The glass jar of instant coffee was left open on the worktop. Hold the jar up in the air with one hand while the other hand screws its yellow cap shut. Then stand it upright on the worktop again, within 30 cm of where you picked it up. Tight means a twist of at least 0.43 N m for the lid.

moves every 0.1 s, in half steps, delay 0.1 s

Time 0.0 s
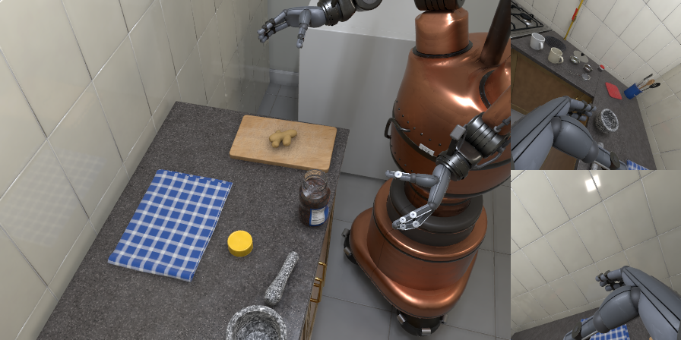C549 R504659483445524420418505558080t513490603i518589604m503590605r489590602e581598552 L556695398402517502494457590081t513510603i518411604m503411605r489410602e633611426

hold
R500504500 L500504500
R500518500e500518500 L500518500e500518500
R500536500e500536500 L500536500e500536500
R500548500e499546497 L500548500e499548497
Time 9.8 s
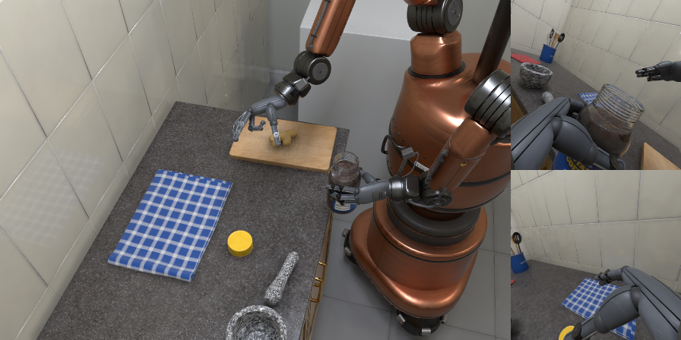C549 R487714454486561422401497515080t513491604i520587605m505587605r491534555e555637526 L544738447438524575577500564077t511506604i517413605m503420605r489420602e603656419

R474578456513484498500 L513496500
R477580461509490499500
R478582464507492498500t500499500
R480584464507492498500 Lt505469502i500516503
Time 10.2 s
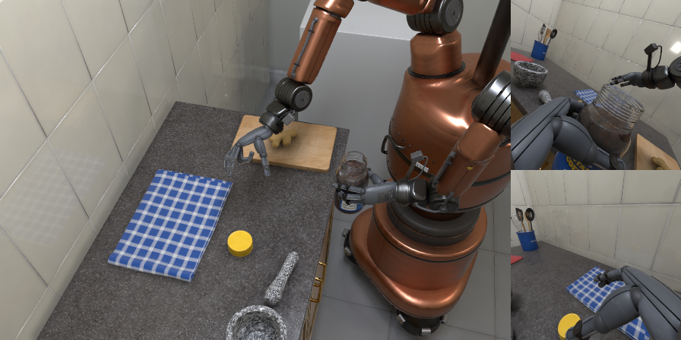C549 R482730446495568427400498505078t513495605i520585606m505585605r491534555e549649520 L546738447441524577580500560077t511506604i517413605m503420605r489420602e604656419

R481586467506492500500
R483584469506494500500
R483576474506494500500
R486564477506494500500
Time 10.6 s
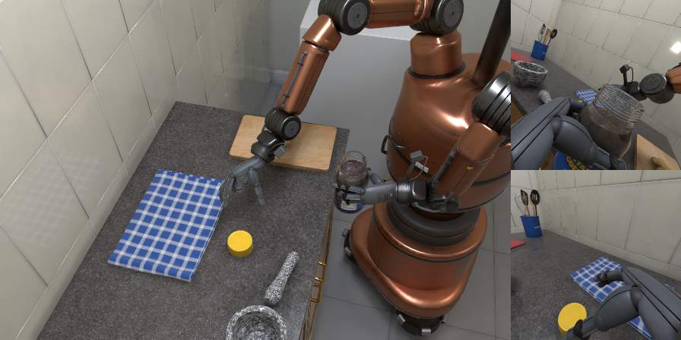C549 R477751437501572431400499498078t513494605i520585606m505585605r491534555e543671512 L546738447441524577580500560077t512506604i517412605m503420605r489420602e604656419

R491548482504496499500
R494532487503498499500
R497516495
R500504500
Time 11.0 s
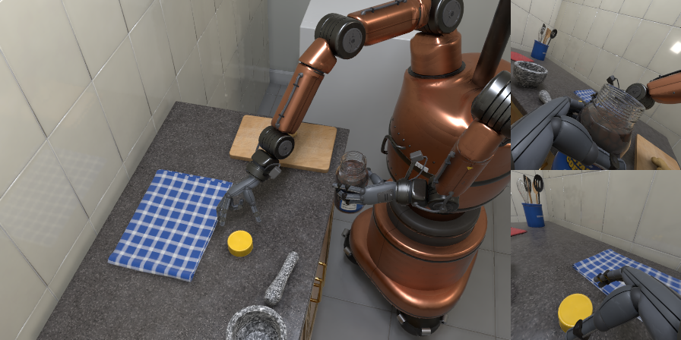C549 R476760434503574433400500495078t513494605i520585606m505585605r491534555e542679510 L546738447441524577580500560077t512506604i517412605m503420605r489420602e604656419

hold
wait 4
R502496501
hold
hold
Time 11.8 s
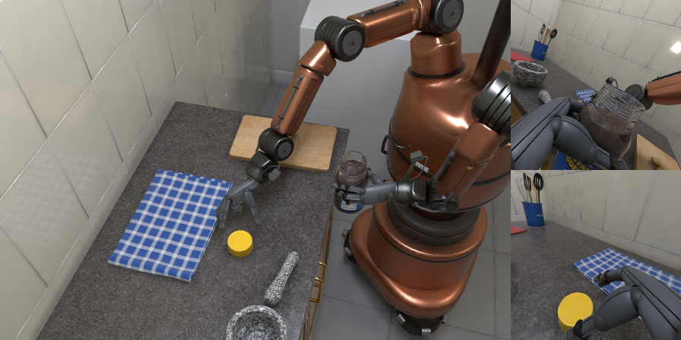C549 R475761434503574433400500495078t513494605i520585606m505585605r491534555e542680510 L546738447441524577580500560077t512506604i517412605m503420605r489420602e604656419

hold
R497516495
R495534488
R497544482
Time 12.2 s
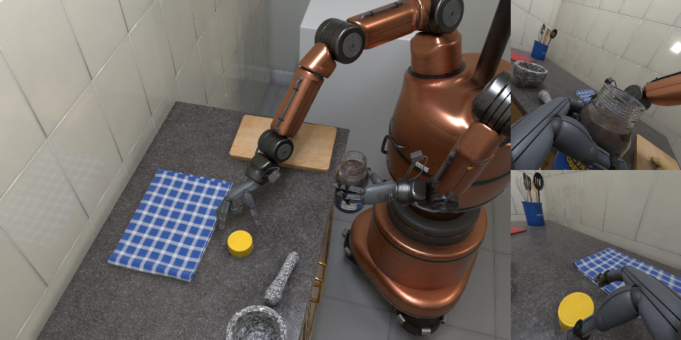C549 R475763433503574433400500495078t513494605i520585606m505585605r491534555e542681509 L546738447441524577580500560077t512506604i517412605m503420605r489420602e604656419

R498540480
R500534481
R501526484
R502518488
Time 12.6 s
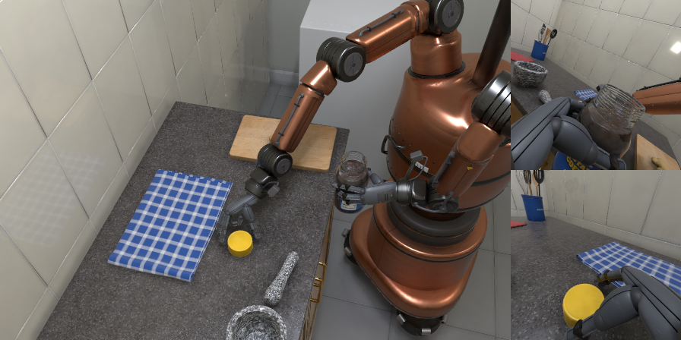C549 R475772429503574433400500495078t513494605i520585606m505585605r491534555e544695506 L546738447441524577580500560077t512506604i517412605m503420605r489420602e604656419

R501512492
hold
hold
hold
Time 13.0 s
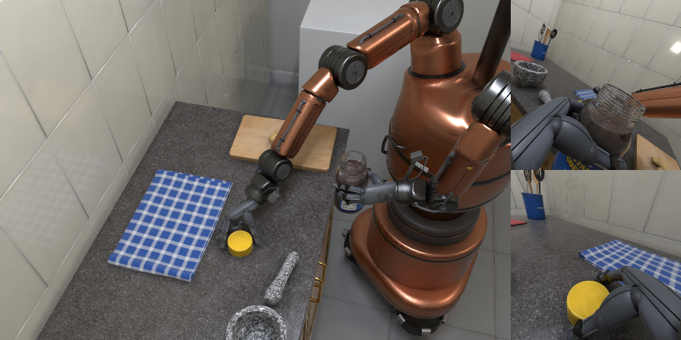C549 R475774428503574433400500495078t513494605i520585606m505585605r491534555e545698505 L546738447441524577580500560077t512506604i517412605m503420605r489420602e604656419

Rt500504500i500496500m500495500
hold
Rt500504500i500496500m500495500 Li499515503m501510500
Rt500504500i500497500m500495500
Rt500504500i500496500m500495500
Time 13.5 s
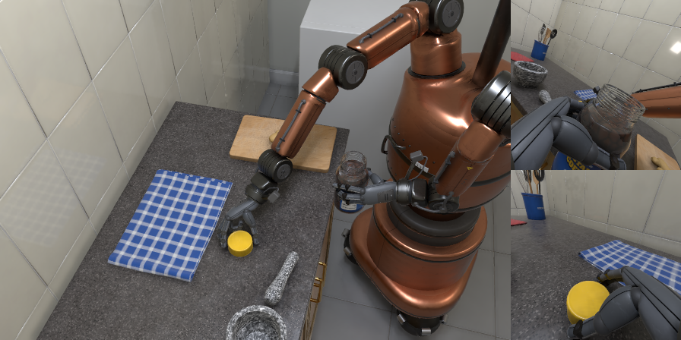C549 R475774428503574433400500495068t513499605i520580606m505579605r491534555e545698505 L546738447441524577580500560077t512506604i517412605m503420606r489421602e604656419

Rt500504500m500495500
Rt500503500i500497500m500495500
Rt500499500i500497500m501500500
Ri500497500m500501500
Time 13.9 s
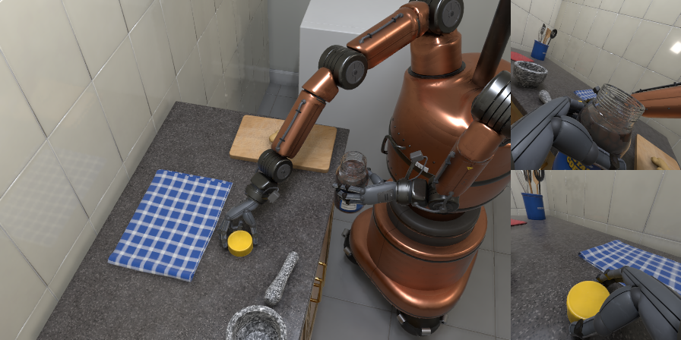C549 R475774428503574433400500495062t513501605i520576606m505575605r491534555e545698505 L546738447441524577580500560077t512506604i517412605m503420606r489421602e604656419

Ri500497500m500501500
Rt500503500i500501500m500498500
Rt500508501i500499500m500496500r500500498
Rt500509501m500495500
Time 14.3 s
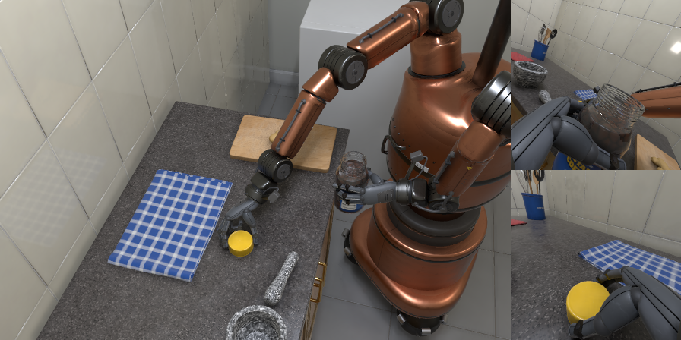C549 R475774428503574433400500495062t513500605i520576606m505576605r491534555e545698505 L546738447441524577580500560077t512506604i517412605m503420606r489421602e604656419

Ri500497500r500500497
hold
Ri500496500r500500498
Ri500497500r500500498
Rr500500498
hold
R502490501500498500500t500507500r500501498
R502474501500496500500
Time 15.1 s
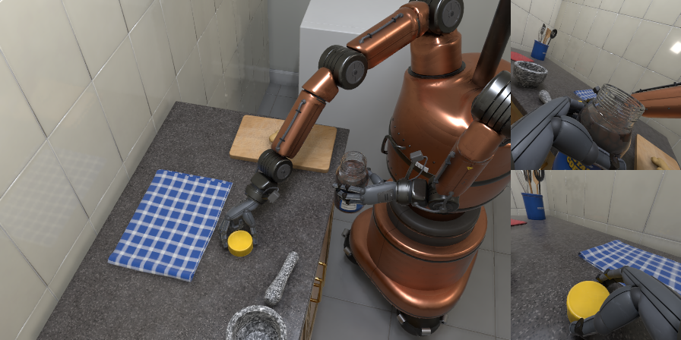C549 R475774428503574433400500495060t513502605i520575605m505575605r491534550e545698505 L546738447441524577580500560077t512506604i517412605m503420606r489421602e604656419

R501446503499492502500
R505414504501484503500
R508392507504476501500r500501499
R513388511504470501500
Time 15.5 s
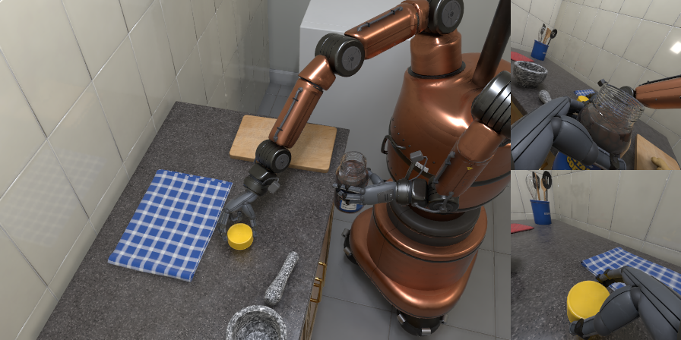C549 R475763428507575434401499489060t513502605i520575605m505575605r491535549e542688509 L546738447441524577580500560077t512506604i517412605m503420606r489421602e604656419

R519388512503468503500 L497498503500502500500
R520388515505466504500 L489498509500504500500
R526392519506466502500 L477496518499506502500t503469502i500515503
R533398527504464501500 L464496528501508503500
